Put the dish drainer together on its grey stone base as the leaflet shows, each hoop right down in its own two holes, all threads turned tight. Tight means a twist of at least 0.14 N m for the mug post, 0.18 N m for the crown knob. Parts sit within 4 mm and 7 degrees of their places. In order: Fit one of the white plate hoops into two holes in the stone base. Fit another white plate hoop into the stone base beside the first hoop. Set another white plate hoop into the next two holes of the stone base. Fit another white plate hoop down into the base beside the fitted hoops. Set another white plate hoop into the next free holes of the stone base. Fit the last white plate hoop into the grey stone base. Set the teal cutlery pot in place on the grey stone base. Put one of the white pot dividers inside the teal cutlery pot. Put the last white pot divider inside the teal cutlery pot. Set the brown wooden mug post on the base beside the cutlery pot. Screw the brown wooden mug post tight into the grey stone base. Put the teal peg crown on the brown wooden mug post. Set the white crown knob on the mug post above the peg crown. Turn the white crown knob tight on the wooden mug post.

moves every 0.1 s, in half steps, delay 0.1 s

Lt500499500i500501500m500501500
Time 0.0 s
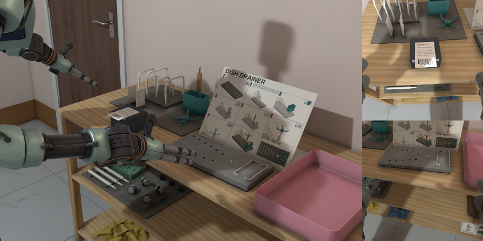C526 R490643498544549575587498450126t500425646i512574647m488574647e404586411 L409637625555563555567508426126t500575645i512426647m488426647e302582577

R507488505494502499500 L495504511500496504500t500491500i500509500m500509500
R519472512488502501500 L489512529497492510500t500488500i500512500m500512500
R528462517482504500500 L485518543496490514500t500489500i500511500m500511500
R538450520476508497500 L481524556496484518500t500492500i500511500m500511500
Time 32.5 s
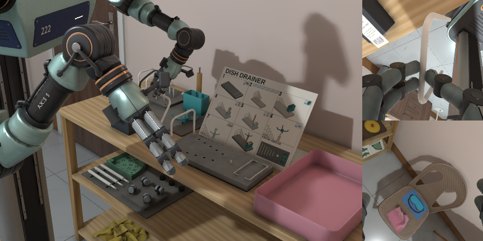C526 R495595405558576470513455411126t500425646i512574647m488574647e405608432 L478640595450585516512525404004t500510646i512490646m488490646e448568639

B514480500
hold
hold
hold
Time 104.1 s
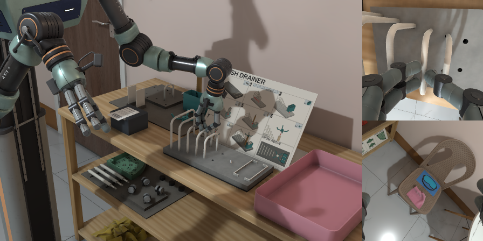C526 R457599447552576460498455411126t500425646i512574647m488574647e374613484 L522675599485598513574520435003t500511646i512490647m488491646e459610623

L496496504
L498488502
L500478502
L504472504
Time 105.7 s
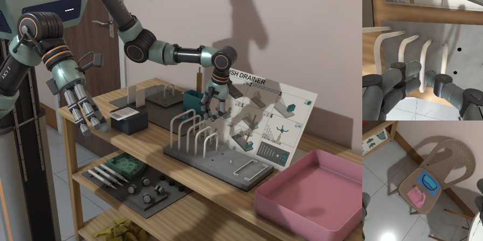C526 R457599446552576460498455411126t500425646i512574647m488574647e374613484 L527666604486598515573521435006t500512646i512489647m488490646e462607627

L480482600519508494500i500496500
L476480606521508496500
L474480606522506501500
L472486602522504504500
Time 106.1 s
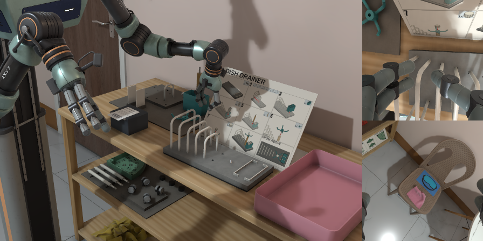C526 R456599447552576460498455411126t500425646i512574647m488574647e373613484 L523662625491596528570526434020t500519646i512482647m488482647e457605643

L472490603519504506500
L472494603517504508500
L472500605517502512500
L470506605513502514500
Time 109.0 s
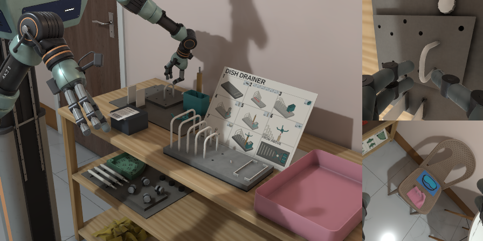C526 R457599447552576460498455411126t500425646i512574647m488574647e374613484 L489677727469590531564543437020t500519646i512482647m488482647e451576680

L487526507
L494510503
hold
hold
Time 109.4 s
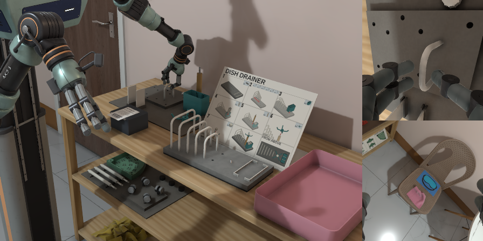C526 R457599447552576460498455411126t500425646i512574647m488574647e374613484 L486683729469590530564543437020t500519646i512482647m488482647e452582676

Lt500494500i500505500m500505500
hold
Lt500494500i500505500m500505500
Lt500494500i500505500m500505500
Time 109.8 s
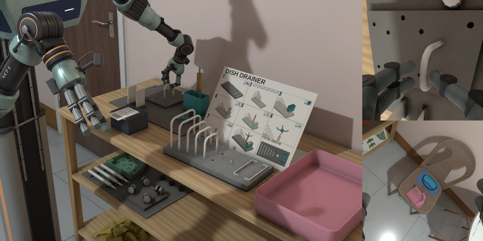C526 R457599447552576460498455411126t500425646i512574647m488574647e374613484 L486683729470590531564543437013t500515646i512485647m488485647e452581676

Lt500494500i500505500m500505500
Lt500494500i500505500m500505500
Lt500498499i500501499m500501499
Lt500495497i500504498m500504498
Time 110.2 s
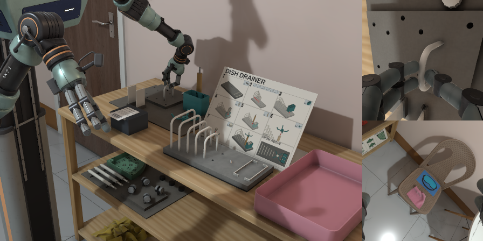C526 R457599447552576460498455411126t500425646i512574647m488574647e374613484 L486683729469590531564543437005t500510647i512488647m488488647e452581676

Lt500492496i500506497m500506497
Lt500491495i500507497m500507497
Lt500491496i500507497
hold
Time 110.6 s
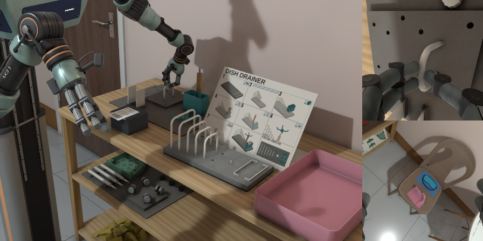C526 R457599447552576460498455411126t500425646i512574647m488574647e374613484 L486683729469590531564543437004t500509646i512489646m488489646e452582676

hold
hold
hold
hold
L496496498
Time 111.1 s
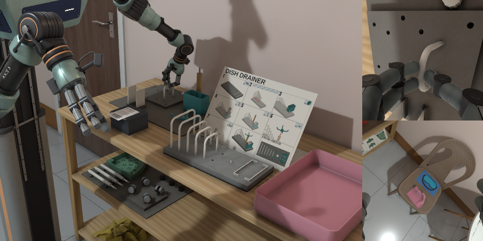C526 R457599447552576460498455411126t500425646i512574647m488574647e374613484 L486683729470590531564543437004t500509645i512489646m488489646e452581676

hold
hold
hold
L498472500
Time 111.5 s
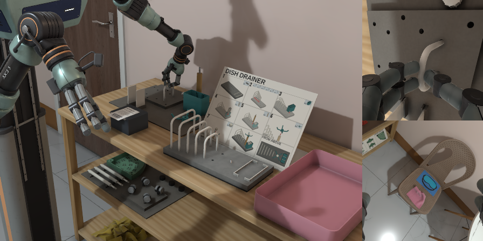C526 R457599447552576460498455411126t500425646i512574647m488574647e374613484 L486683729469590531564543437004t500509645i512489646m488489646e451581676

L498446500500498498500
L495440491496492498500
L488448479493484495500
L484470464491476495500
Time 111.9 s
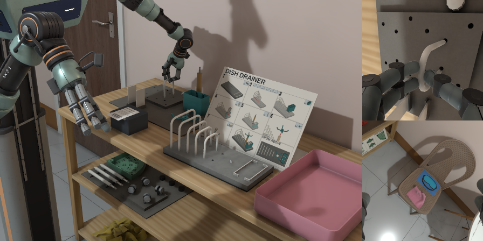C526 R457599447552576460498455411126t500425646i512574647m488574647e374613484 L486675728470591530566542438004t500509645i512489646m488489646e449570683

L481490452489468495500
L485498438486464496500
L486500426486466502500
L496500409485472508500
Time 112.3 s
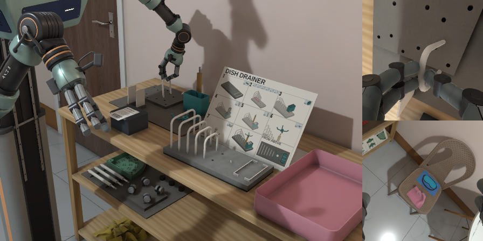C526 R457599447552576460498455411126t500425646i512574647m488574647e374613484 L483672718468593516579535451004t500509645i512489646m488489646e451559687

L508498398485478510500
L520492396485490512500
L528488395485498512500
L532482397485506510500
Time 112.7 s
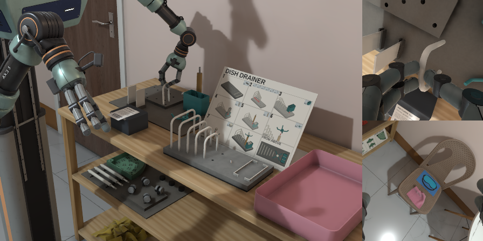C526 R457599447552576460498455411126t500425646i512574647m488574647e374613484 L485671697460592501584537459004t500509645i512489646m488489646e451563686

L527476400485510508500
L511472403481510506500
L493470405477506505500
L475474421479504506500
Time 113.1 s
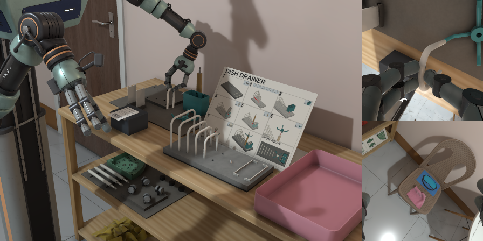C526 R457599447552576460498455411126t500425646i512574647m488574647e374613484 L490667675454588492579537450004t500509645i512489646m488489646e453568683

L467482440483500504500
L475490469490498503500
L489494489
hold
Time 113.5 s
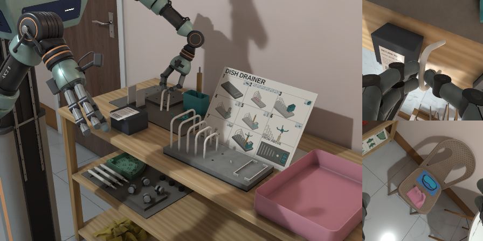C526 R456599447552576460498455411126t500425646i512574647m488574647e374613484 L485663662451586483577533445004t500509645i512489646m488489646e454563685

hold
hold
B505493500
B512481500
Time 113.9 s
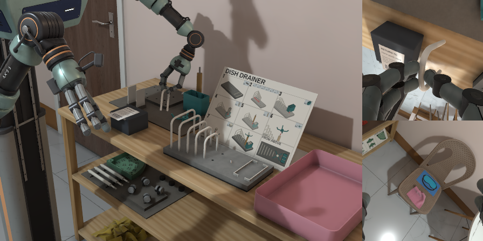C526 R457599447552576460498455411126t500425646i512574647m488574647e374613484 L485663662451585482577533445004t500509645i512489646m488489646e454563685

L498496496500500500500 B521468500
B527459500
L500492486 B531453500
B531452500
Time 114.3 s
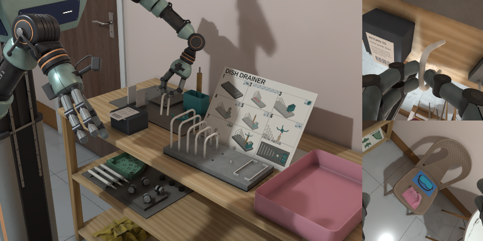C526 R457599434552575460498454411126t500425646i512574647m488574647e374613469 L486664649451585481577532445004t500509645i512489646m488489646e455562671

B529456500
B523465500
B515477500
B507489500
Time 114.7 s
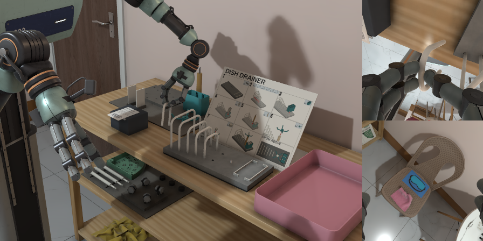C526 R459600409552576461498455411126t500425646i512574647m488574647e376613448 L488663624451585482577533445004t500509645i512489646m488489646e456563648

hold
hold
hold
hold
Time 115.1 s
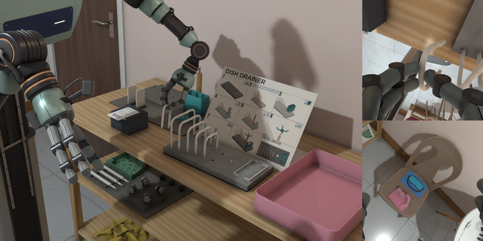C526 R459599408552575460498455411126t500425646i512574647m488574647e376613445 L488663623451585482577533445004t500509645i512489646m488489646e457562645

hold
hold
hold
hold
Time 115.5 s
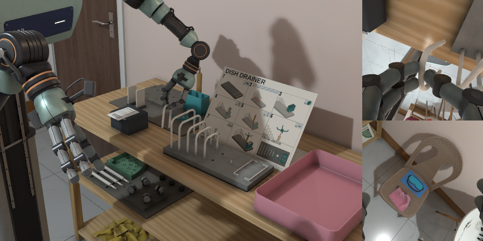C526 R460600407552576460498455411126t500425646i512574647m488574647e376613445 L488663622451585482577533445004t500509645i512489646m488489646e457563645

hold
L515478514506504503500
L533456524513508506500
L551440530520512504500
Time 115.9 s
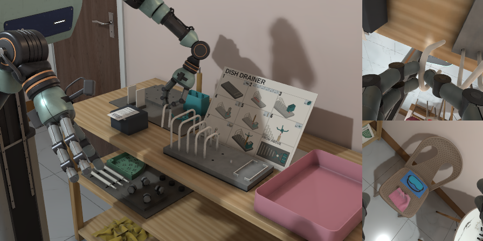C526 R459599408552575460498455411126t500425646i512574647m488574647e377613445 L489662624450585484576534445004t500509645i512489646m488489646e457563645

L559434531522516502500
L569436528524516499500
L576444519525516493500
L582462501522514484500
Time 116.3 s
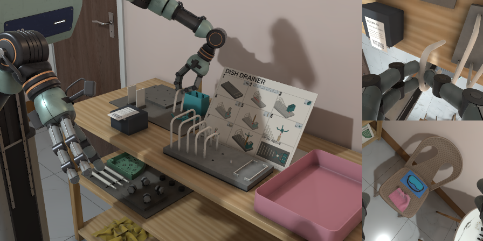C526 R460599407552576460498455411126t500425646i512574647m488574647e377613445 L503649631448585502570544443004t500509645i512489646m488489646e463564642

L589480482519514478500
L589496464517514476500
L584510449513512475500
L578520436509510475500
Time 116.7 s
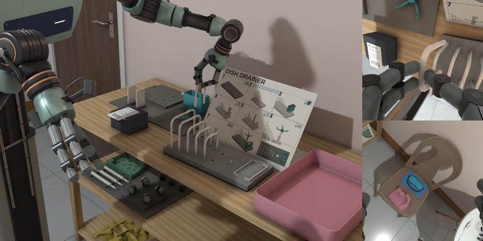C526 R459599408552576460498455411126t500425646i512574647m488574647e377613445 L522644629461590519570543443004t500509645i512489646m488489646e468576632

L569528427507508477500
L557534422506508483500
L546540415505506489500
L528548413
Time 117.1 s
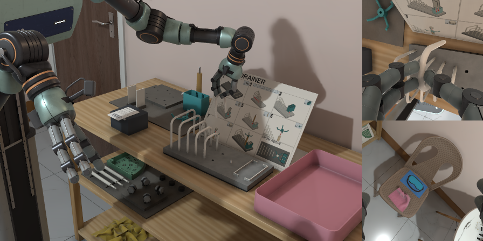C526 R460599407552576460498455411126t500425646i512574647m488574647e377613445 L538650615476594526572535441004t500509645i512489646m488489646e474589615

L512554413504502500500
L489558418503502508500
L472560426502502514500
L464552444504500515500
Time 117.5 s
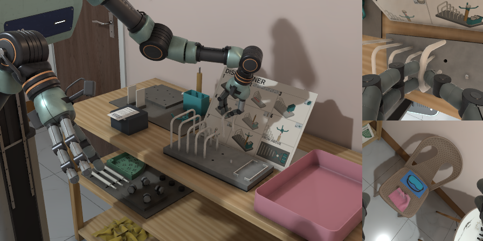C526 R460599407552576460498455411126t500425646i512574647m488574647e376613445 L541661597475593529571538440004t500509645i512489646m488489646e478596596

L466538462503498512500
L478520479501500508500
hold
L498498500
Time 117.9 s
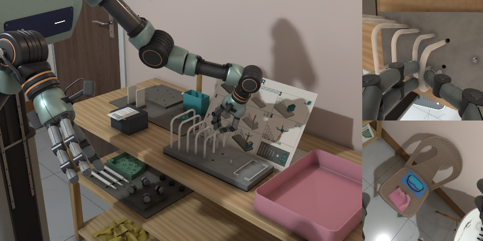C526 R459599407552576460498455411126t500425646i512574647m488574647e376613445 L535670588466589530567546441004t500509645i512489646m488489646e479598585

hold
L498500502
L500518502500498500500
L502536502
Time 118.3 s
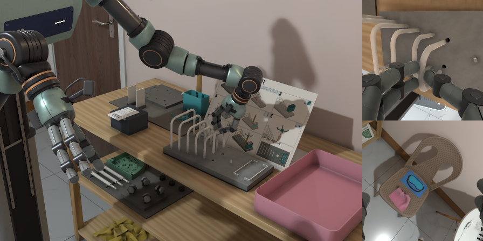C526 R459599407552576460498455411126t500425646i512574647m488574647e376613445 L535671588466589530567545441004t500509645i512489646m488489646e479598585

L498532502
L498516502
L496508500
L492506497
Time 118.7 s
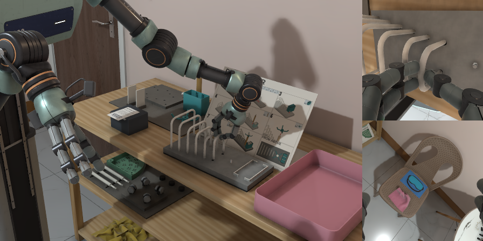C526 R460599407552576460498455411126t500425646i512574647m488574647e376613445 L536677588466589530567546442004t500509645i512489646m488489646e482597582

L492504497
L494504497
L496504500
L498504500
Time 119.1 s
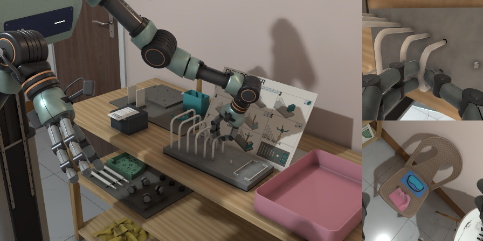C526 R459599407552576460498455411126t500425646i512574647m488574647e376613445 L535679588466589530567546442004t500509645i512489646m488489646e481597581

hold
hold
hold
L498504502t500492497m500508497
L498510502
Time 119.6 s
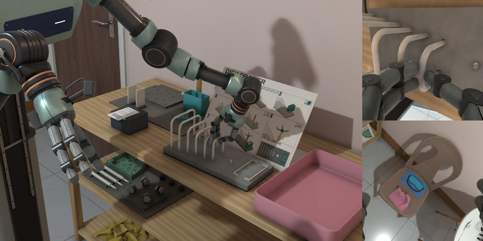C526 R459599407552576460498455411126t500425646i512574647m488574647e376613445 L535680588466589530567546442004t500509645i512489646m488489646e482597581

L498514500
L500514500
L500508500
hold
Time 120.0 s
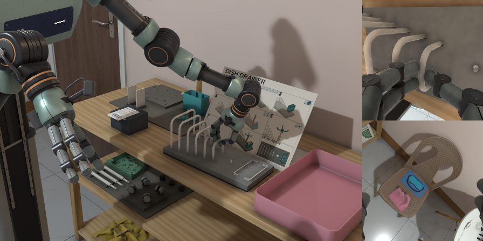C526 R459599407552576460498455411126t500425646i512574647m488574647e376613445 L535683588466589530567546442004t500510646i512489646m488489646e484594578

hold
hold
L496498502
Lt500494497i500505498m500505498
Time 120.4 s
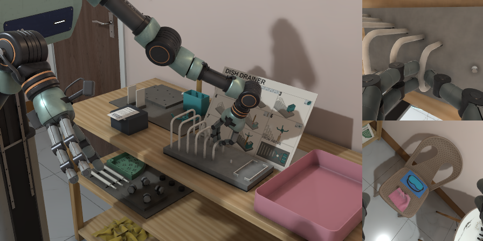C526 R459599407552576460498455411126t500425646i512574647m488574647e376613445 L535683588466589530567546442004t500509646i512489646m488489646e485594578

Lt500498499i500502499m500502499
Lt500501500i500499500m500499500
Lt500502500i500498500m500498500
Lt500503500i500497500m500497500
Lt500504500i500496500m500496500
Lt500508500i500494500m500494500
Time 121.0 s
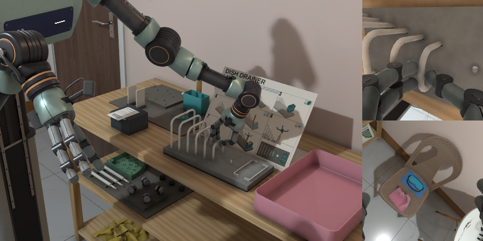C526 R459599407552576460498455411126t500425646i512574647m488574647e376613445 L535683588466589530567546442009t500512646i512486646m488486646e485594578

Li500497500m500496500
Lt500504500i500498500m500498500
hold
L498494500
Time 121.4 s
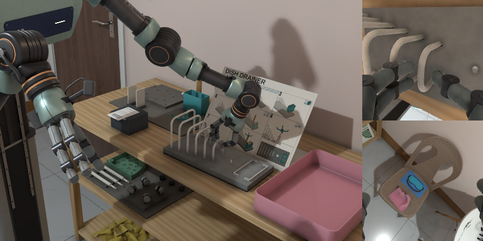C526 R459599407552576460498455411126t500425646i512574647m488574647e376613445 L535683588466589530567546442020t500519646i512482646m488482646e485594578

L503478494
L509462489
L514454485
L512458487
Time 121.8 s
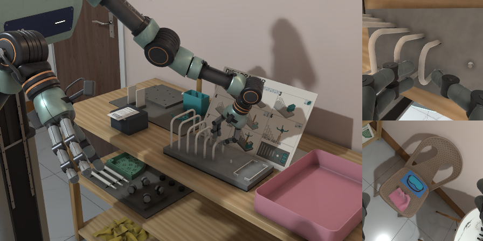C526 R459599407552576460498455411126t500425646i512574647m488574647e376613445 L537678586466589530567546442020t500519646i512482646m488482646e484595579

L505474493
L500490498
hold
hold
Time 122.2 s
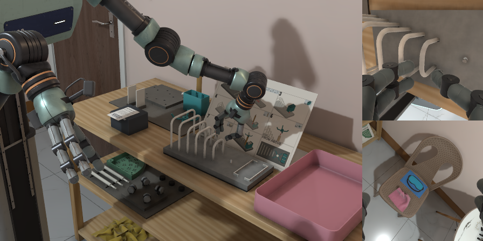C526 R459599407552576460498455411126t500425646i512574647m488574647e376613445 L538674585466589530567546442020t500519646i512482646m488482646e484595579

L507478523500512500500t500504500i500496500m500496500
L517458544498524502500t500513500i500488500m500488500
L521448559496532504500t500520500i500480500m500480500
L523442563496538504500t500524500i500476500m500476500
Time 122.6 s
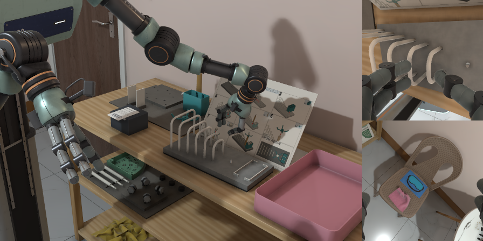C526 R459599407552576460498455411126t500425646i512574647m488574647e376613445 L541669591469589533560546434034t500526646i512476647m488476647e484595582

L521442561497538506500
L520444555497538506500i500489500m500489500
L518446550499538508500
L517450548499538508500
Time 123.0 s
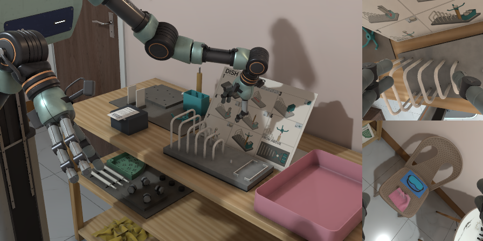C526 R459599407552576460498455411126t500425646i512574647m488574647e376613445 L547657604476589539537545419074t500546646i512455647m488455647e483594592

L517450546499538508500
L515452546501538510500
L515454544501538510500
L515456542501536510500
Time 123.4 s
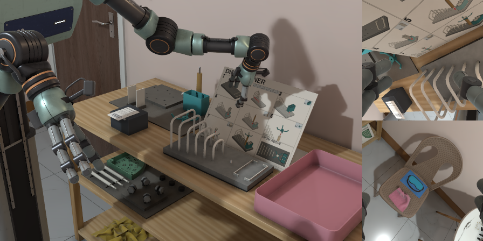C526 R459599407552576460498455411126t500425646i512574647m488574647e376613445 L551647614481587545509547412076t500547646i512454647m488454647e483591598

L515458542501536512500
L516460540501536512500
L516462538501536512500
L516462540502536514500
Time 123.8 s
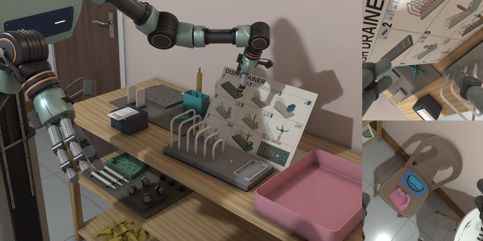C526 R459599407552576460498455411126t500425646i512574647m488574647e376613445 L555638623487586549481547414076t500547646i512454647m488454647e483588604

L516464538502536514500
L514466538502536514500
L514466536500536514500
L514466536500536516500
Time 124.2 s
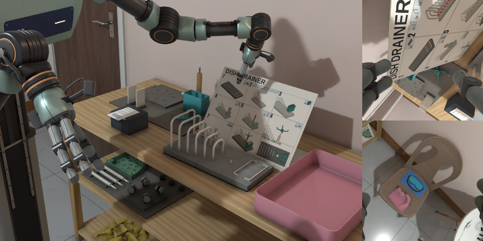C526 R460599407552576460498455411126t500425646i512574647m488574647e376613445 L559632631491584554453544423076t500547646i512454647m488454647e485584607

L512468534502534516500
L510470533502534516500
L511472531502534516500
L509472531502534518500
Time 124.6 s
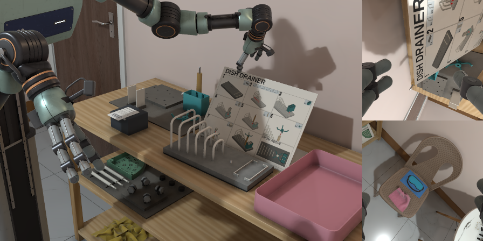C526 R459599407552576460498455411126t500425646i512574647m488574647e376613445 L563625639495583556430537439076t500547646i512454647m488454647e486581610

L507470529502534518500
L507472527502536518500
L505472523502536516500
L506472521502534518500
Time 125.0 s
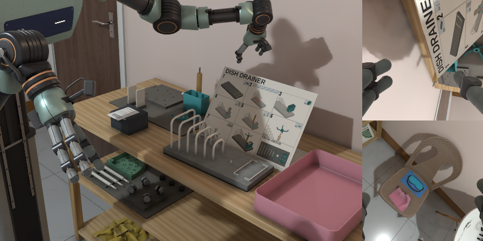C526 R460599407552576460498455411126t500425646i512574647m488574647e376613445 L565620645499582558412527460076t500547646i512454647m488454647e486578613

L504472519502534518500
L502472516502534518500
L501472512502534518500
L501474510502532518500
